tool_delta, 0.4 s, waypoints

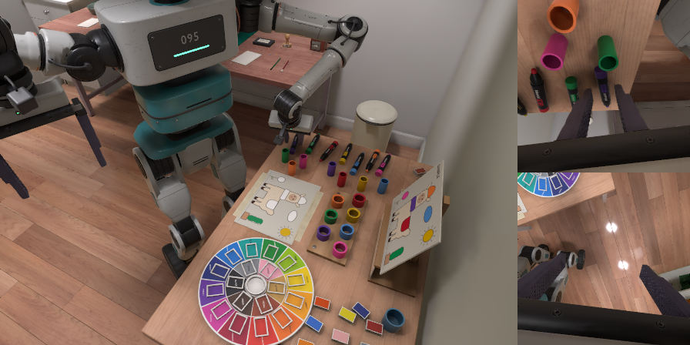R -378 422 438, 0 100 0, -81 0 -58, 128. L 106 714 892, 15 86 48, -96 0 29, 38. Base. Camera 759, -2 70 72, 100 2 0

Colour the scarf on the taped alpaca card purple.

R500500500 L512500521500500500500 B499500500
